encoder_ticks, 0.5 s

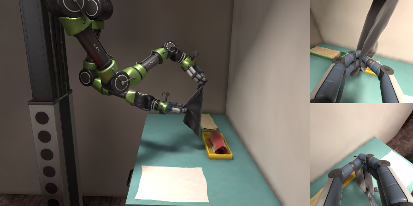R joints -45 25 91 -32 -64 152, 626 103 1221, 61 -45 -66, -59 -80 0, 0, tips 0 -8 146, 12 2 146, -12 2 147. L joints -22 -18 97 96 0 1, 539 134 1054, 92 32 -22, 32 -95 -4, 0, tips 0 7 146, 12 -4 148, -12 -3 147. Torso joints 833. Base. Camera 460 -1223 1491, -6 96 -28, 100 6 -1
1537,2334,3083,1687,1314,3782,0,0,-8,146,12,2,146,-12,2,147,1799,1839,3156,3137,2049,2054,0,0,7,146,12,-4,148,-12,-3,147,833,0,0,2048

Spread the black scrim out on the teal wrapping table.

1585,2315,3132,1802,1282,3737,0,0,17,131,12,-16,137,-12,-16,137,1943,1808,3191,2955,1820,2086,0,0,-18,131,12,17,136,-12,18,136,833,0,0,2048
